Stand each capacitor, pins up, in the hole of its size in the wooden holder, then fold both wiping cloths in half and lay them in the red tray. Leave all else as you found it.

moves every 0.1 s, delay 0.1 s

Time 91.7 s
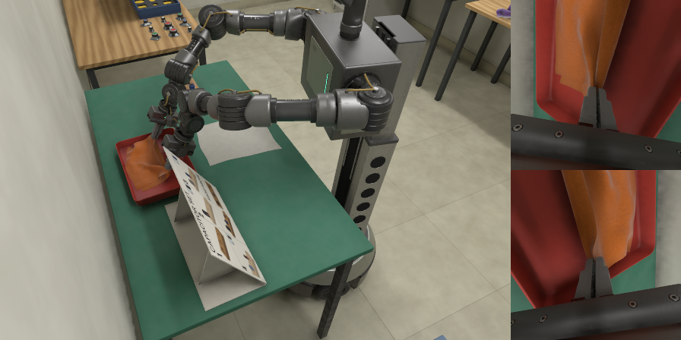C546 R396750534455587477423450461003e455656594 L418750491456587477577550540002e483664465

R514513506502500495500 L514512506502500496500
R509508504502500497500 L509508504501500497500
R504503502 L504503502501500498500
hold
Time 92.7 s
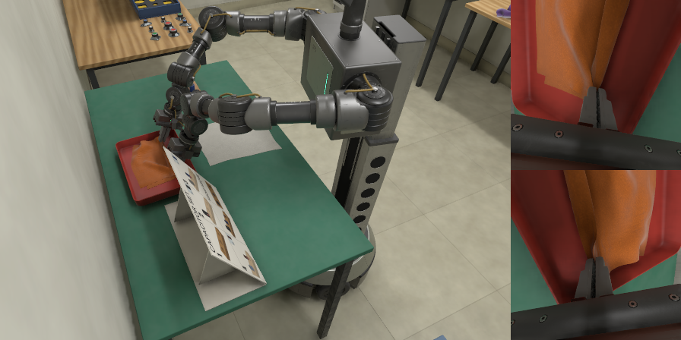C546 R400753536459589480421454459003e455657594 L422754493460589480579545541002e483665464

R485484490496499504500 L485484490496499505500
R479478486495499506500 L479478486495498506500
R474474483494498508500 L475473483494498508500
R471470481493498509500e500493496 L471470481493498509500
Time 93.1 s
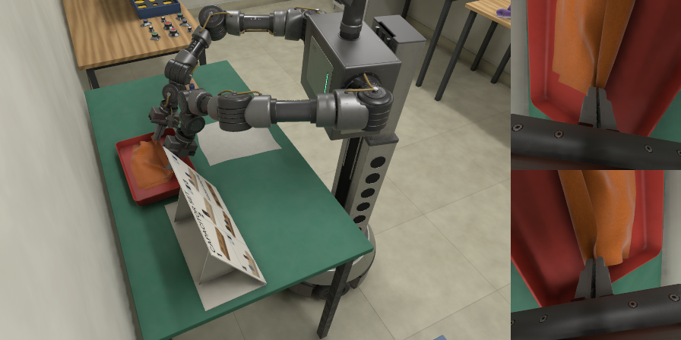C546 R394747531454585474424448461003e455656594 L415747489455585474575552540002e483662465

R470468480493498509500e500491493 L470469481492498509500
R471468481493498509500 L471469481493498508500
R470468481493498509500 L471468481493498509500
R470468481493498509500 L471468480493498509500
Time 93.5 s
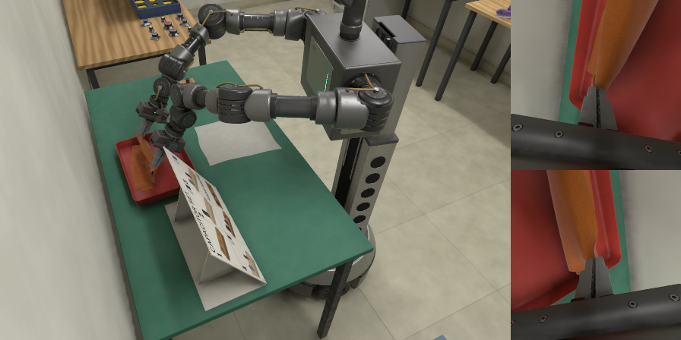C546 R382735523446576465432436464003e455654591 L404735481446576465568564536002e483657469

R470469480493498509500 L471468481493498509500
R473471482493498508500 L473470482493498509500
R476474485494499507500 L476474484494499508500
R481479488495499506500 L481479488495499506500
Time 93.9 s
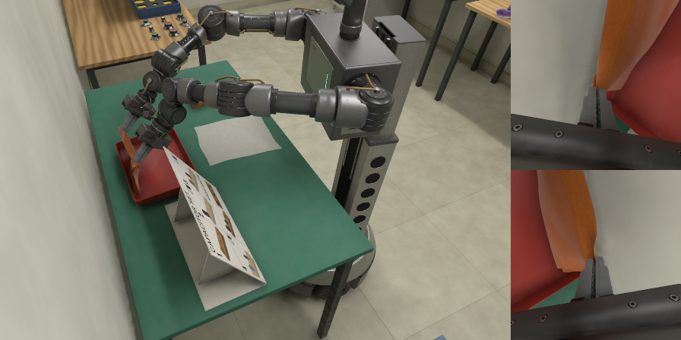C546 R371723516439567457441426469003e455654586 L393723474439566457559575531002e483656473

R487486492497499505500 L487486491497499504500
R493492495498500503500 L493492496498499502500
hold
hold
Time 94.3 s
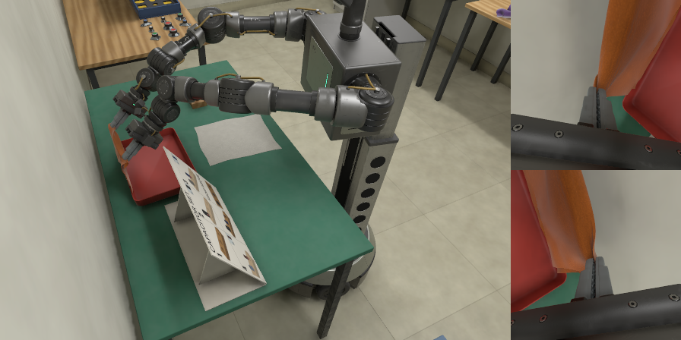C546 R366718513436561454445421472003e455655584 L388718470436561453555579528002e484657476

L501500499
L501500499500500501500
hold
hold
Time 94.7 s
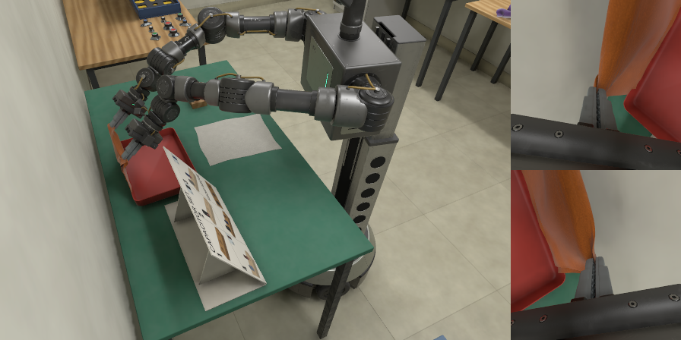C546 R366718513436561454445421472003e455655584 L388718470436561453555579528002e484656475

hold
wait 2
R503499501 L502500501
R506500503 L506500503
R511501506 L511502506500500499500
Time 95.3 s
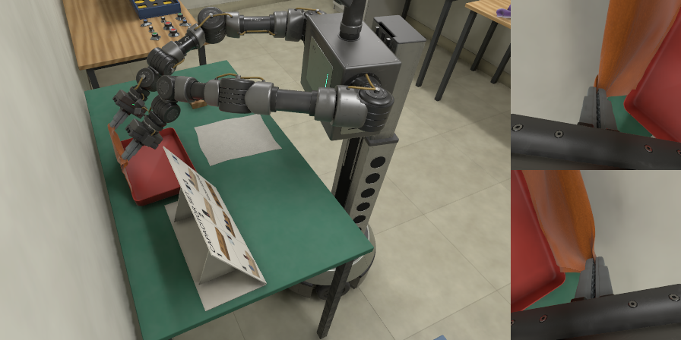C546 R367718513436561454445421472003e455654586 L389718471436561453554579528002e484656474

R516504509501499499500e500491515 L516504508501500498500
R521509511502499497500e501492517 L520510510502500496500e499499489
R523515511503500495500e501496515 L523516511503500495500
R524522511503500493500e501502514 L524523511503500493500
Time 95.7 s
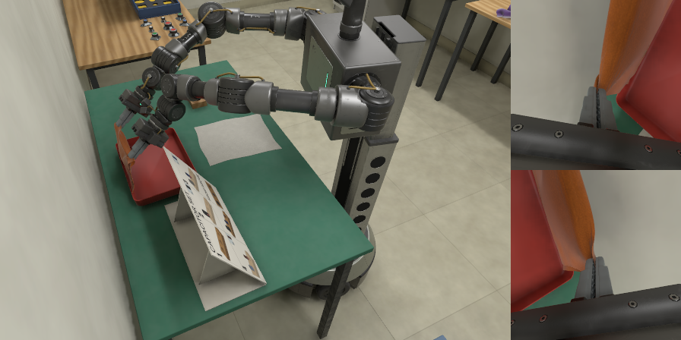C546 R373720517438564454443423470003e455652592 L395720474438564454557577529002e483655470

R524525512504500492500e501503511 L524525511503500492500
R524527513504500492500e501501508 L524527512504500491500
R524527512504500492500e500503505 L525527512504500492500
R524526512504500492500 L525526511504500492500
